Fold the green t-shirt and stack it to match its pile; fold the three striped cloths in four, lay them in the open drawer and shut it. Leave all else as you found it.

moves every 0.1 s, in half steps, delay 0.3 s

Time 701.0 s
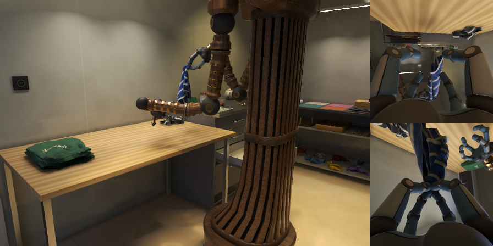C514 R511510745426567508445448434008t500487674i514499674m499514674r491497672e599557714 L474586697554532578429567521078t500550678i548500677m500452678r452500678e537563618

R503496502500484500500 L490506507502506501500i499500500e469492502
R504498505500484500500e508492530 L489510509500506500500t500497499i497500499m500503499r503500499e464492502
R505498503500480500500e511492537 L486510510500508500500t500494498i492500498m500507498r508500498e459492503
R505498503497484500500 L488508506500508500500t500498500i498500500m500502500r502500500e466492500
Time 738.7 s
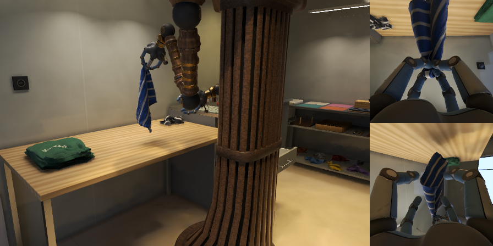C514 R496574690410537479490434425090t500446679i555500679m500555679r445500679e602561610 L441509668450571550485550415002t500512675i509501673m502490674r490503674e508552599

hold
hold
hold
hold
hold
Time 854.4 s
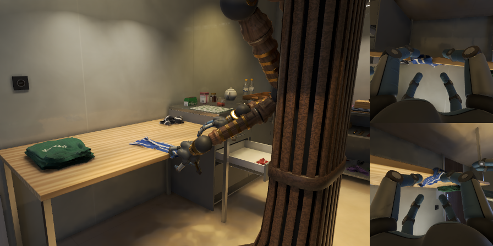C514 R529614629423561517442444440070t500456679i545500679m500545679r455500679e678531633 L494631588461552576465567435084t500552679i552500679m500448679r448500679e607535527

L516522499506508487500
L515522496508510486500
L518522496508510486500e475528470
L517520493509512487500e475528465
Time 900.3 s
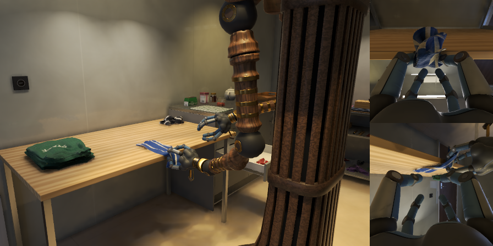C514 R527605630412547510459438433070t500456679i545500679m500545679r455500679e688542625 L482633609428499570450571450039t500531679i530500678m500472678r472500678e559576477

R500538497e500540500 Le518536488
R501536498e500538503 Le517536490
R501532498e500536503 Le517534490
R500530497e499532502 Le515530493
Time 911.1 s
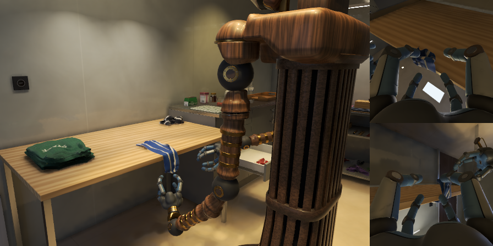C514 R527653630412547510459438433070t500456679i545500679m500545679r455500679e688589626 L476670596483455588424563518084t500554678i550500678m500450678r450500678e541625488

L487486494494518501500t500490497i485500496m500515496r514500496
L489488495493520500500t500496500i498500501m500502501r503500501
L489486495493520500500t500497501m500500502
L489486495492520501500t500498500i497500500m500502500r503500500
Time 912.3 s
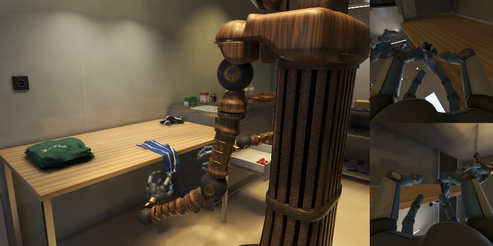C514 R527653630412547510459438433070t500456679i545500679m500545679r455500679e688589625 L470663594525471592437568538055t500539678i536500678m500464678r464500678e529624490

hold
hold
L501498498
hold
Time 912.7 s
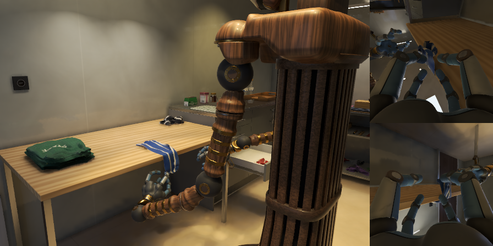C514 R527653630412547510459438433070t500456679i545500679m500545679r455500679e689590625 L469662593532474591440568541048t500536678i532500677m500468677r468500677e525623491

L502498504
L505496511
L506494516
L507494517
L507494517i501500500m500498500r499500500
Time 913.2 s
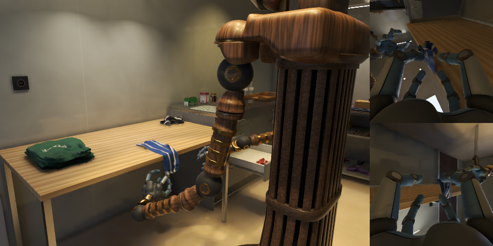C514 R527653630412547510459438433070t500456679i545500679m500545679r455500679e689589625 L469661594532474591439568541055t500538679i537500679m500463678r463500679e525623491

L507494517
L504494518m500499500
L504494518
L506494516
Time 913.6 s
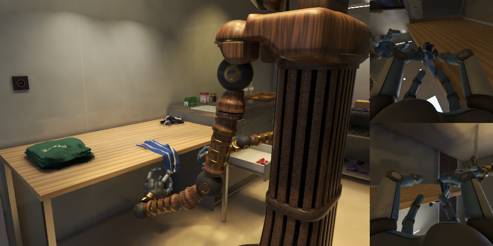C514 R527653630412547510459438433070t500456679i545500679m500545679r455500679e689589625 L470660598532474591439568541055t500538679i538500679m500463679r463500679e525623492

L507494517
L507494517
L507492517
L506494516
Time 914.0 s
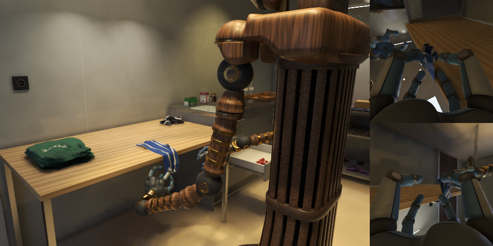C514 R527653630412547510459438433070t500456679i545500679m500545679r455500679e689590625 L471659602532474591439568541057t500538679i538500679m500462679r462500679e525623493

L508494516
L508494516
L507494517
L504496512
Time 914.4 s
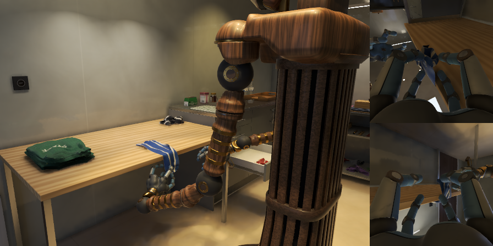C514 R527653630412547510459438433070t500456679i545500679m500545679r455500679e689590625 L473658607532474591439568541057t500538679i538500679m500462679r462500679e525623494

L502496504
hold
hold
hold
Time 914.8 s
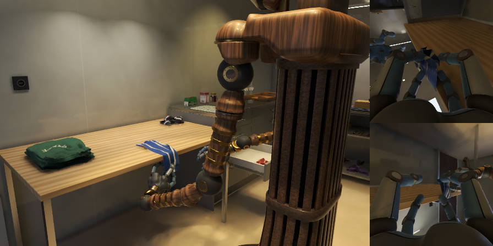C514 R527653630412547510459438433070t500456679i545500679m500545679r455500679e689589625 L474657610532474591439568541057t500538679i538500679m500462679r462500679e525623495

hold
hold
hold
Lt500497500i497500500m500502500r502500500
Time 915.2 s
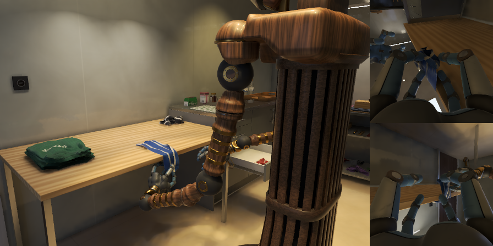C514 R527653630412547510459438433070t500456679i545500679m500545679r455500679e689589625 L475657611532474591439568541057t500538679i538500679m500462679r462500679e525623494

Lt500495500i495500500m500508500r504500500
Lt500495500m500504500
Lt500495500i495500500m500504500r504500500
Lt500495500i495500500m500505500r504500500
Lr504500500
Lt500499500i498500500m500501500r501500500
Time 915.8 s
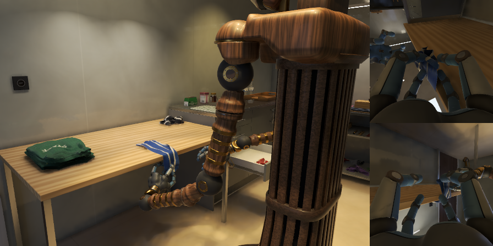C514 R527653630412547510459438433070t500456679i545500679m500545679r455500679e689589625 L474657611532474591439568541047t500533679i534500679m500466679r465500679e525623494

Lt500489495i483500493m500515493r516500493
Lt500479489i470500483m500528484r529500484
Lt500471482i460500472m500540473r540500473
Lt500478486i470500478r531500479
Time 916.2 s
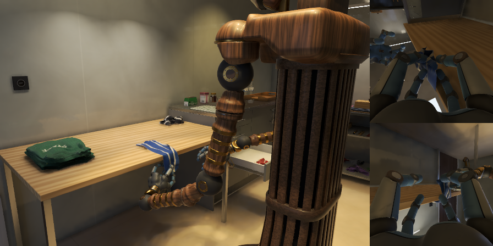C514 R527653630412547510459438433070t500456679i545500679m500545679r455500679e689589625 L474657611532474591439568541039t500529679i530500679m500470679r469500679e525623494

Lt500483489i475502482m498523484r523498485
hold
Lt500483489
Li474502481m498523484r522496484
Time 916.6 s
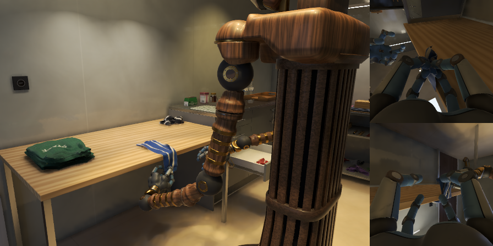C514 R527653630412547510459438433070t500456679i545500679m500545679r455500679e689589625 L474657611532474591439568541004t500514671i512498670m502489668r489503668e525623494

Lt500482488m498524483r523496483
Li473502480
hold
Lt500481487m498525482
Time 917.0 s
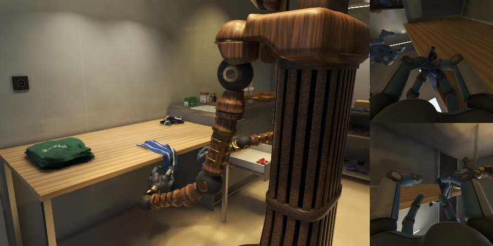C514 R527653630412547510459438433070t500456679i545500679m500545679r455500679e689589625 L474657611532474591439568541005t500514672i512498671m502489669r490504669e525623494

hold
Lr524496482
Li472502479
hold
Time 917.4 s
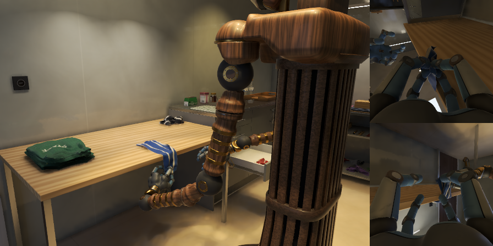C514 R527653630412547510459438433070t500456679i545500679m500545679r455500679e689589625 L474657611532474591439568541004t500514673i512498671m502489670r489504670e525623494

hold
hold
hold
hold
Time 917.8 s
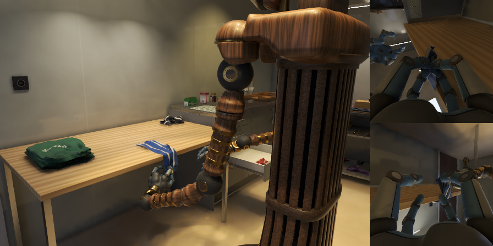C514 R527653630412547510459438433070t500456679i545500679m500545679r455500679e689589625 L474657611532474591439568541005t500514673i512498672m502489670r490504670e525623494

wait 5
R506496482500506500500t500498500i501500500m500501500r499500500 L512496486496496502500
R512492466500512500500t500497500i502500500m500502500r498500500 L521492473492494501500
R513488460500514500500i503500500r497500500 L526490467490492503500
R513488460500516500500t500498500m500502500 L525490469490492503500
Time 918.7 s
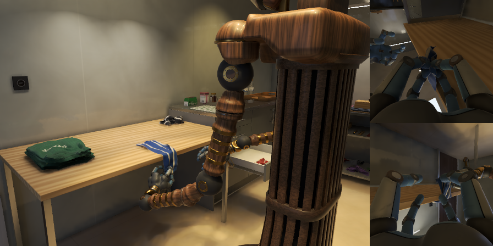C514 R527653630412547510459438434070t500456679i545500679m500545679r455500679e689589625 L475657611532475591439568540005t500514673i512498672m502489670r490504670e525623494

R511490464500516500500t500498500i502500500m500502500r498500500 L525492471492492501500
R509492467500514500500 L523492475493494503500
R505494479i501500500 L514496483496496502500
hold
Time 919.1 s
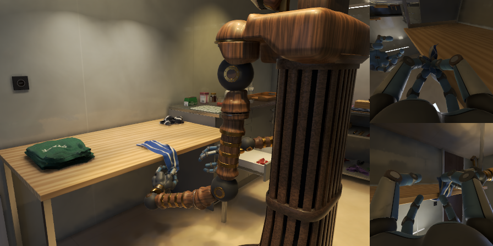C514 R531651622414547520451437439075t500453679i547500679m500547679r453500679e693597608 L480656604527483595435570531005t500514673i512498672m502489670r490504670e540625487

L500500500
R501500498 Le493500493
hold
hold
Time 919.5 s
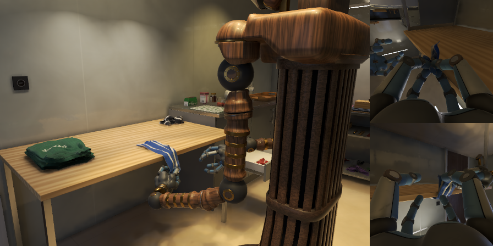C514 R532650619415547524449437441077t500451679i548500679m500548679r452500679e694600598 L483655601524486596434570527005t500514673i512498672m502489670r490504670e547625483

Le493500493
hold
hold
Le493500493
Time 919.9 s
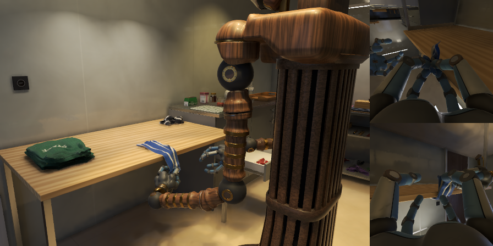C514 R532650619415547524449437441077t500451679i548500679m500548679r452500679e694600598 L483655601524486596434570527005t500514673i512498672m502489670r490504670e547625482

hold
hold
Le493500493
hold
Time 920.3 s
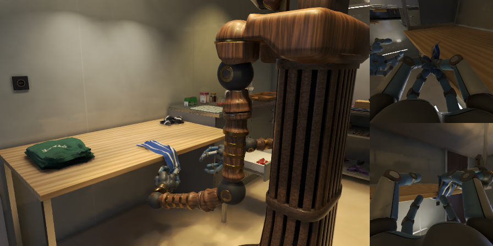C514 R532650619415547524449437441077t500451679i548500679m500548679r452500679e694600598 L483655602524486596434570527005t500514673i512498672m502489670r490504670e545625481

hold
Le494500491
hold
Le491500491
